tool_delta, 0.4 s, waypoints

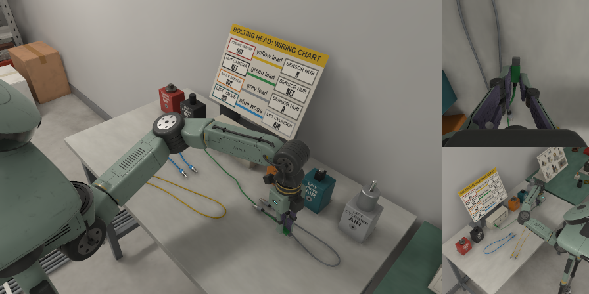R 181 742 583, 4 100 -3, -83 1 -56, 13. Base. Camera 801, 0 62 78, 100 -1 0

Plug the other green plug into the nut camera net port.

R432549456528511465487 B500500500
